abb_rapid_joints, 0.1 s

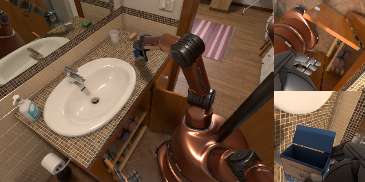R joints -39 31 -109 113 -40 13 -2, 216 -629 643, -60 -54 -59, 75 -64 -18, 26, tips 12 19 104, 18 58 105, 3 58 105, -11 58 102. L joints 17 23 28 93 5 66 130, 484 76 650, 31 -87 -38, 45 -21 87, 76, tips 12 5 104, 18 -83 106, 3 -84 105, -10 -84 102. Torso joints 16. Camera 462 198 1249, -15 -61 -78, -97 25 -1
T_ROB_R: MoveAbsJ [-38.6,30.7,-108.5,113.4,-40.0,13.3,-2.0], vmax, fine, tool0;
T_ROB_R: g_MoveTo 26.2;
T_ROB_R: Set_thumb [12.2,19.4,104.2];
T_ROB_R: Set_index [17.6,57.9,105.0];
T_ROB_R: Set_middle [2.8,58.4,104.5];
T_ROB_R: Set_ring [-10.8,58.1,101.8];
T_ROB_L: MoveAbsJ [16.5,22.9,27.5,93.1,4.8,65.5,130.1], vmax, fine, tool0;
T_ROB_L: g_MoveTo 76.4;
T_ROB_L: Set_thumb [12.2,5.4,104.5];
T_ROB_L: Set_index [17.5,-83.2,105.6];
T_ROB_L: Set_middle [3.4,-83.9,105.0];
T_ROB_L: Set_ring [-10.4,-83.7,102.3];
Set_torso [16.0];

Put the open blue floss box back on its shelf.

T_ROB_R: MoveAbsJ [-49.2,34.4,-113.7,119.8,-36.9,18.5,-0.8], vmax, fine, tool0;
T_ROB_R: g_MoveTo 11.3;
T_ROB_R: Set_thumb [12.0,39.3,98.3];
T_ROB_R: Set_index [17.4,46.9,101.9];
T_ROB_R: Set_middle [2.9,54.2,103.3];
T_ROB_R: Set_ring [-9.8,55.0,101.3];
T_ROB_L: MoveAbsJ [16.6,22.8,27.5,93.2,4.8,65.5,130.0], vmax, fine, tool0;
T_ROB_L: g_MoveTo 75.9;
T_ROB_L: Set_thumb [12.3,5.4,104.5];
T_ROB_L: Set_index [17.5,-83.2,105.7];
T_ROB_L: Set_middle [3.4,-83.9,104.9];
T_ROB_L: Set_ring [-10.4,-83.9,102.3];
